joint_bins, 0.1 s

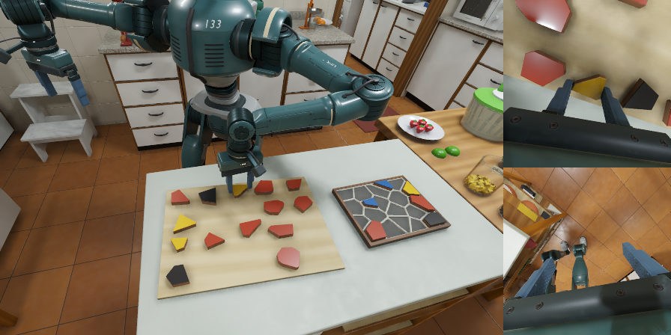R joints 108 63 -94 118 -77 97 -125, 385 -263 1082, 0 0 -100, 0 -100 0, 110. L joints 80 64 -96 126 -103 81 104, 353 247 908, 0 1 -100, 65 -76 0, 47. Torso joints 424. Base. Camera 792 432 1441, -68 -24 -69, -37 93 5

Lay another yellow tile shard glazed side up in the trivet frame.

128 128 128 128 128 128 128 255 130 128 130 129 130 130 128 105 128 128 128 128
